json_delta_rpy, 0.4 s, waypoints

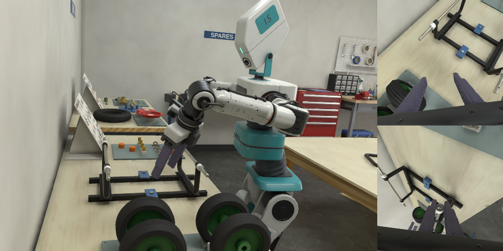R 430 -38 133, 21 76 -61, -85 -17 -50, 20. L 477 549 196, 31 -33 -89, -56 -82 11, 70. Base. Camera 494 1461 533, -8 -97 -22, -99 7 8

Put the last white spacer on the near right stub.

{"right": {"position": {"x": -8.2, "y": 40.4, "z": 0.0}, "rotation": {"roll": 0.0, "pitch": -0.1, "yaw": 0.0}, "grip": 0.00}, "base": {"forward": 0.3, "left": -0.1, "turn_left": 0.0}}
